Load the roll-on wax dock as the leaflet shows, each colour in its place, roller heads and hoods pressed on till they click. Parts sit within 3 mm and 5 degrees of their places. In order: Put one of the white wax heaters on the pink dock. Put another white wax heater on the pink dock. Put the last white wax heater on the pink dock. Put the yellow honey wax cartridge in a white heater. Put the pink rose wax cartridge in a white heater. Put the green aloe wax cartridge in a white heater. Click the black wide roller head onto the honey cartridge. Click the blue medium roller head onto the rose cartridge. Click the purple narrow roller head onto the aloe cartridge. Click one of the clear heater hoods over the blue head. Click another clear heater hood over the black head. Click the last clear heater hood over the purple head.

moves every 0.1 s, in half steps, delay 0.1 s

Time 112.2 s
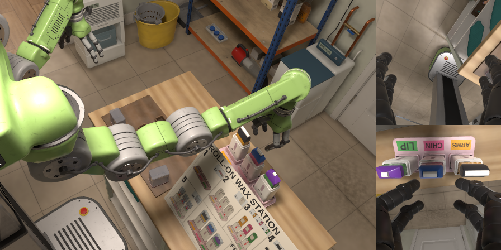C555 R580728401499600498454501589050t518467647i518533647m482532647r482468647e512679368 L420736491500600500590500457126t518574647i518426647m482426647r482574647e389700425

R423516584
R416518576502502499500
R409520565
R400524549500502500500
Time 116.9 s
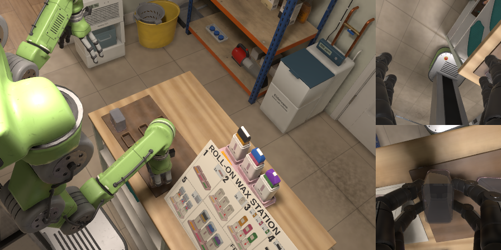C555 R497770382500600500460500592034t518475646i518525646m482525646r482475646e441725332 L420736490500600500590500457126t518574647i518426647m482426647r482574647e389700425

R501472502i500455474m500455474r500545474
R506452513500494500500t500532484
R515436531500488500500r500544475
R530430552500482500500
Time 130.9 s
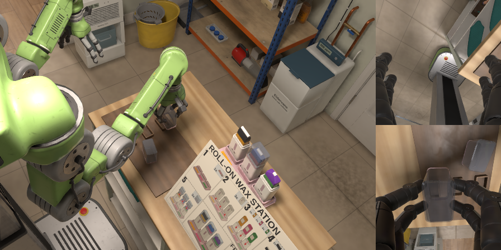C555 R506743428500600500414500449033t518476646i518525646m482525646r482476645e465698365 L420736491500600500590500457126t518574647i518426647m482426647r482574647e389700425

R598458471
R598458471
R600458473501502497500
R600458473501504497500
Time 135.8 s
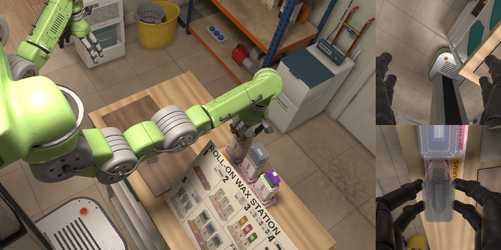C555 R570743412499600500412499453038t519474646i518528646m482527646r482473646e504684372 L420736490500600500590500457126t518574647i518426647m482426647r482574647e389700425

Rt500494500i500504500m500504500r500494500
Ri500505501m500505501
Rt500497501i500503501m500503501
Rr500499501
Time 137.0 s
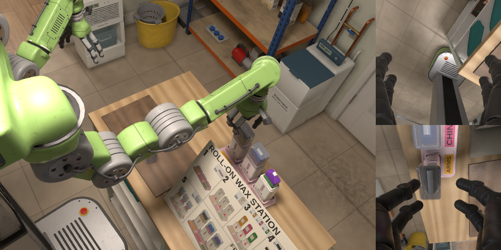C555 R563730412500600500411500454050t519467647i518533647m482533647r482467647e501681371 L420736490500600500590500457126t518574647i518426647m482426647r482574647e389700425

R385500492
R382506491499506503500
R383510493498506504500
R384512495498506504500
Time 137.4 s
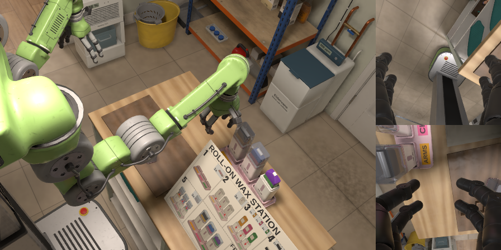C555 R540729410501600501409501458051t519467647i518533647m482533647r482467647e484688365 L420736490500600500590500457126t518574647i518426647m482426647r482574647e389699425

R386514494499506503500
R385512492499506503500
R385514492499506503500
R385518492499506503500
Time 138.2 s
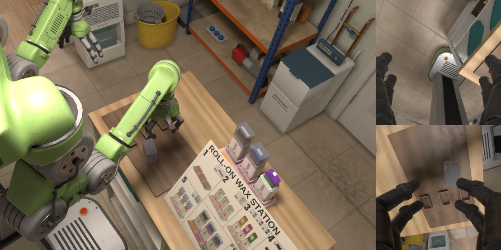C555 R496738408501600501406501465051t519467647i518533647m482533647r482467647e455699348 L420736490500600500590500457126t518574647i518426647m482426647r482574647e389700425

R457576497
R475580498
R488570496
R495552496500500500500
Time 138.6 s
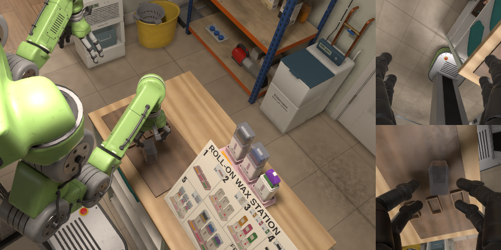C555 R489754407500600500406500466051t519467647i518533647m482533647r482467647e451710344 L420736491500600500590500457126t518574647i518426647m482426647r482574647e389700425

R498530497
hold
hold
R499500498
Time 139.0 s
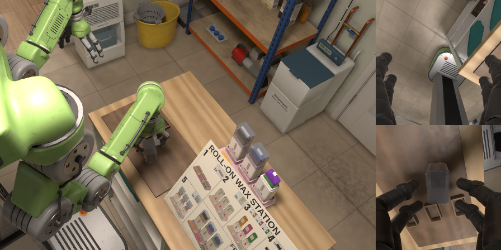C555 R488759407500600500406500466051t519467647i518533647m482533647r482467647e450714343 L420736491500600500590500457126t518574647i518426647m482426647r482574647e389700425

R499512498
R501524497
R501536497
R499540498
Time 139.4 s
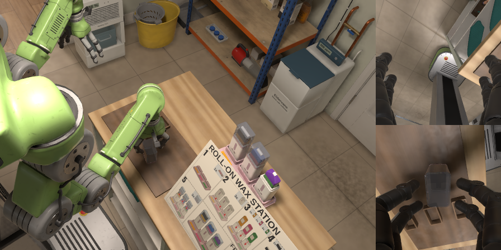C555 R488763407500600500406500466051t519467647i518533647m482533647r482467647e450715342 L420736491500600500590500457126t518574647i518426647m482426647r482574647e389700425

R499536498
R499526498
R499514498
hold
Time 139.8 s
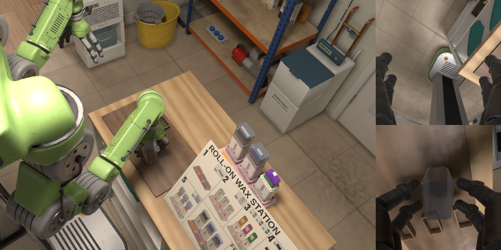C555 R488769407500600500406500466051t519467647i518533647m482533647r482467647e450718342 L420736491500600500590500457126t518574647i518426647m482426647r482574647e389700425

hold
hold
Rt500506500i500494500m500494500r500506500
Rt500511500i500489500m500489500r500512500
Rt500512500i500488500m500488500
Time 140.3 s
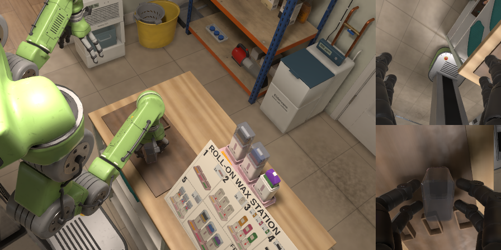C555 R488770407500600500406500466046t519469647i518531647m482531647r482469647e449718342 L420736491500600500590500457126t518574647i518426647m482426647r482574647e389700425

Rt500509498i500487497m500487497r500513497
Rt500520492i500471488m500470488r500529488
Rt500531484i500456475m500455475r500544475
R499488498t500533483i500454473m500454473r500546472
R499472498
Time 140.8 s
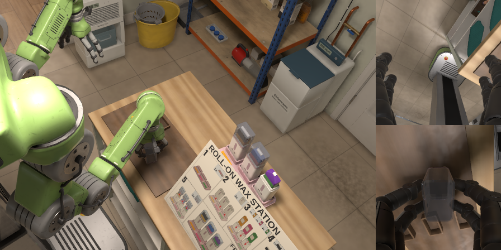C555 R488770407500600500406500466034t519476646i518525646m482525646r482476646e449718342 L420736491500600500590500457126t518574647i518426647m482426647r482574647e389700425

R502448499r500545474
R502422499
R511410502m500454473
R525412510
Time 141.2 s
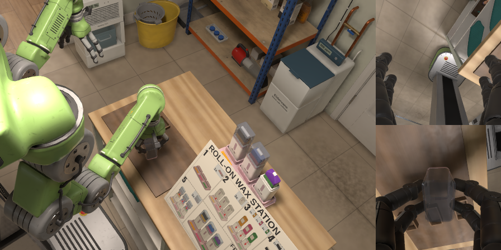C555 R489760407500600500406500466033t519476646i518525646m482525646r482476646e450714342 L420736491500600500590500457126t518574647i518426647m482426647r482574647e389700425

R545420518
R563428523500498500500
R579436525
R593446525500496500500
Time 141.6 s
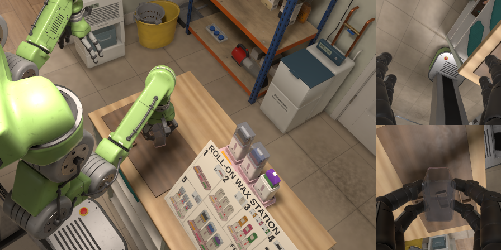C555 R497743411500600501406500466033t519476646i518525646m482525646r482476646e456705350 L420736490500600500590500457126t518574647i518426647m482426647r482574647e389700425

R600454521
R605460515499496498500
R606464509e567452540 Le500502500
R608466501501496497500
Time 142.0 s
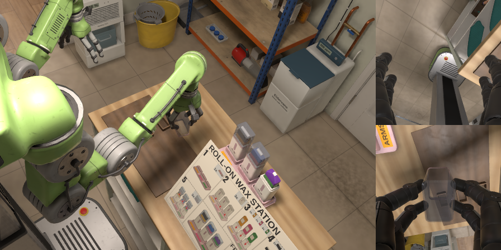C555 R517734416499600500407499464033t519476646i518525646m482525646r482476646e469695361 L420736491500600500590500457126t518574647i518426647m482426647r482574647e389700425

R607466492
R606468483502496496500
R607466473502496496500
R603468464502496499500
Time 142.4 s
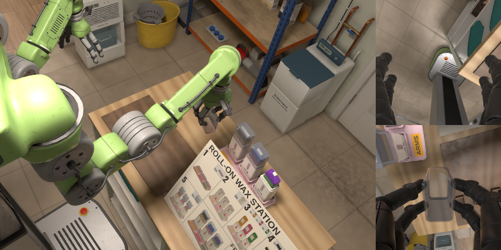C555 R540727415499600500408499461033t519476646i518525646m482525646r482476646e483685367 L420736491500600500590500457126t518574647i518426647m482426647r482574647e389700425

R598468452502496499500
R593468441501496497500
R588468433
R582468427501496497500
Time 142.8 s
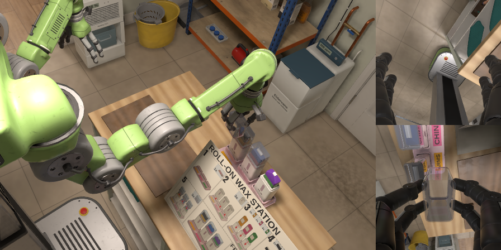C555 R560721407499600500409499458033t519476646i518525646m482525646r482476646e497677367 L420736491500600500590500457126t518574647i518426647m482426647r482574647e389700425

R575472422
R571476415501496497500
R566488411
R559500411501496497500
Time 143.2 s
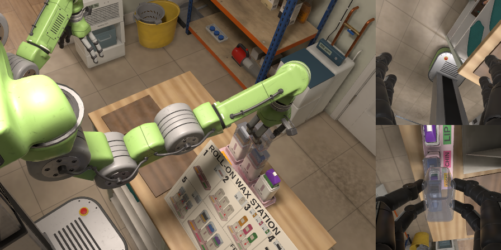C555 R577715391499600500410499456033t519476646i518525646m482525646r482476646e508669362 L420736490500600500590500457126t518574647i518426647m482426647r482574647e389700425

R547518422
R533534438
R520542458
R510540479
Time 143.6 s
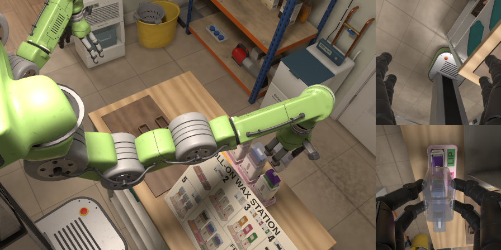C555 R588718375499600500411500455033t519476646i518525646m482525646r482476646e514669355 L420736490500600500590500457126t518574647i518426647m482426647r482574647e389700425

R500528493
hold
R496500501
hold
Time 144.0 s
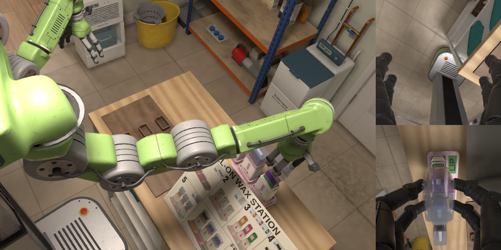C555 R589725373500600500411500455033t519476646i518525646m482525646r482476646e515673353 L420736490500600500590500457126t518574647i518426647m482426647r482574647e389700425

hold
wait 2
R496498501
hold
hold
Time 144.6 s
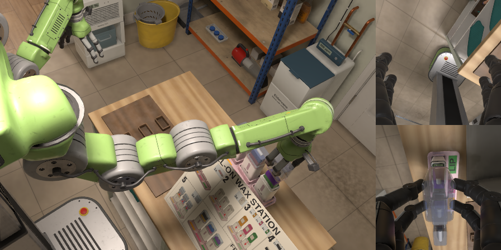C555 R589725373500600500411500455033t519476646i518525646m482525646r482476646e515673353 L420736490500600500590500457126t518574647i518426647m482426647r482574647e389700425

hold
R497508499498498501500
R497520499
R497528499499498503500
R497532499
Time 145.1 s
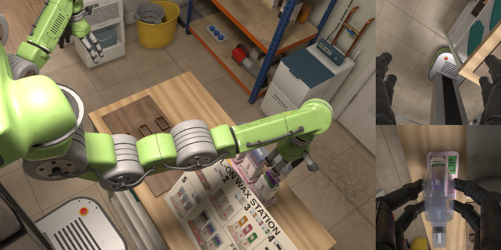C555 R589727373499600500411499454033t519476646i518525646m482525646r482476646e515673354 L420736490500600500590500457126t518574647i518426647m482426647r482574647e389700425

R497540499
R496552501
R497558499
R497558499
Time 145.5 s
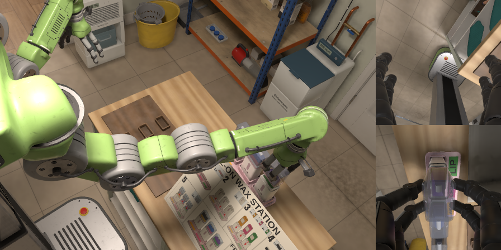C555 R589735373498600499411498454033t519476646i518525646m482525646r482476646e515677354 L420736490500600500590500457126t518574647i518426647m482426647r482574647e389700425

R497548499501500497500
R496536501t500531485i500454473r500544475e497530499
R493534497
R496530498
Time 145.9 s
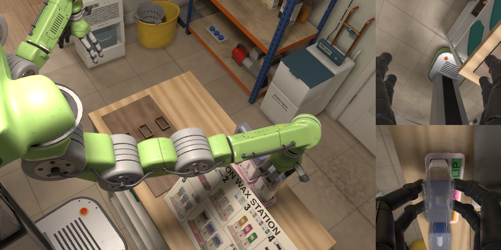C555 R589743373500600500411500454033t519476645i518525646m482525646r482476646e515682354 L419736490500600500590500457126t518574647i518426647m482426647r482574647e389700425

R497516499t500532484i500455475m500455475r500545474
R497502499
R497500499
hold
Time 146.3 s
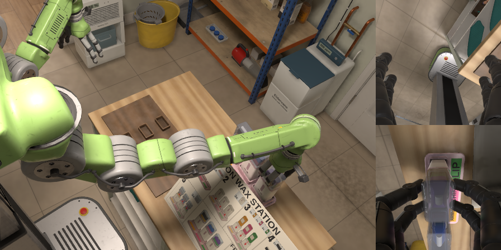C555 R589743373500600500411500454033t519476645i518525646m482525646r482476646e515683354 L420736490500600500590500457126t518574647i518426647m482426647r482574647e389700425

hold
hold
hold
hold
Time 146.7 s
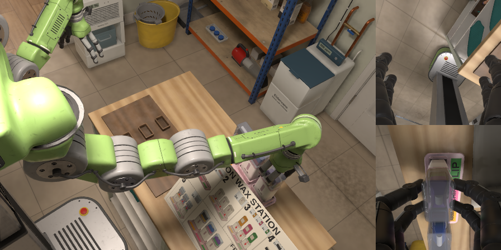C555 R589743373499600500411499454033t519476645i518525646m482525646r482476646e515683354 L420736490500600500590500457126t518574647i518426647m482426647r482574647e389700425

Rt500525489i500464483m500464483r500536483
Rt500509497i500487496m500486496r500513496
Rt500499500i500500501m500500501r500500501
Rt500499500i500501500m500501500r500499500
Rt500498500i500501500m500501500r500499500
Rt500498500i500501500m500501500r500499500
Rt500495500i500504500m500504500r500495500
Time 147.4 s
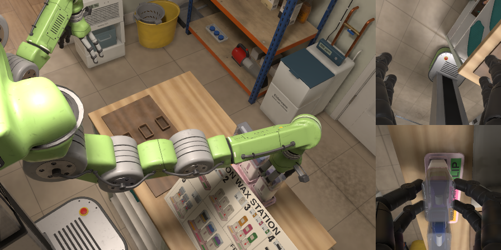C555 R589743373499600500411499454038t519474646i518528646m482527646r482473646e515683353 L420736490500600500590500457126t518574647i518426647m482426647r482574647e389700425

Rt500495500i500505500m500505500r500494500
Rt500496501
Ri500502500
R494494499
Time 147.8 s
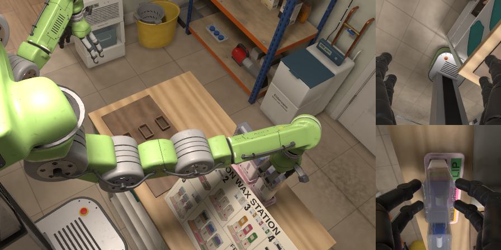C555 R589743373499600500411499454048t519468646i518532646m482532646r482468646e515683353 L420736490500600500590500457126t518574647i518426647m482426647r482574647e389700425

R497480499
R497460499
R499436498
R498420494t500497500i500503500m500503500r500498500
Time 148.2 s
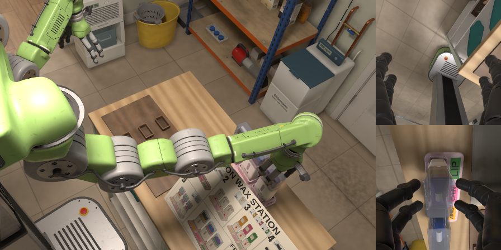C555 R589739373499600500411499454049t519468647i518532646m482533646r482467646e515681353 L420736490500600500590500457126t518574647i518426647m482426647r482574647e389700425

R506414477t500491500i500508500m500508500r500492500
R514422455t500486500i500514500m500514500r500487500
R525444429t500488500i500513500r500487500
R535462410m500508500
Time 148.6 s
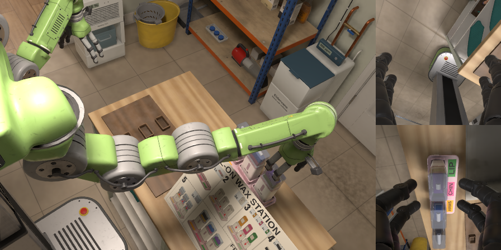C555 R591723369500600500411500454064t519460647i518539646m482539647r482461647e517672351 L420736490500600500590500457126t518574647i518426647m482426647r482574647e389700425

R536476405r500496500e532472458
R531482413i500501500
R522488435
R514488460501500497500
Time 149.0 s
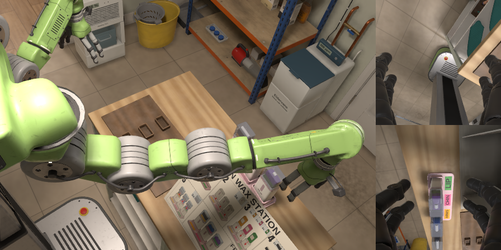C555 R599718350499600500411499454079t519453647i518547646m482547647r482453647e523666343 L420736490500600500590500457126t518574647i518426647m482426647r482574647e389700425

R502494482
R498496494
hold
hold
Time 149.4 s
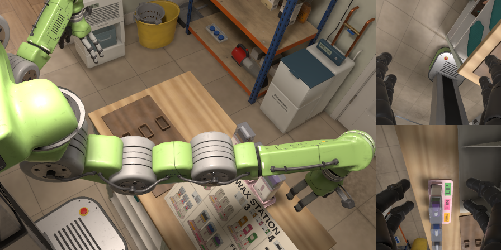C555 R601717345500600501411500454079t519453647i518547646m482547647r482453647e524664340 L420736490500600500590500457126t518574647i518426647m482426647r482574647e389700425

hold
hold
hold
hold
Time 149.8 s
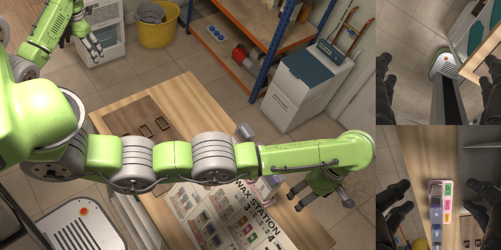C555 R601717345500600500411500454079t519453647i518547646m482547647r482453647e524664340 L420736490500600500590500457126t518574647i518426647m482426647r482574647e389700425

hold
hold
hold
hold
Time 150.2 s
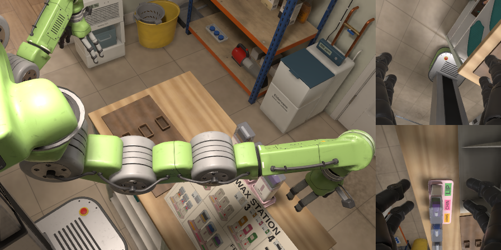C555 R601717345500600500411500454079t519453647i518547646m482547647r482453647e524664340 L420736490500600500590500457126t518574647i518426647m482426647r482574647e389700425

done
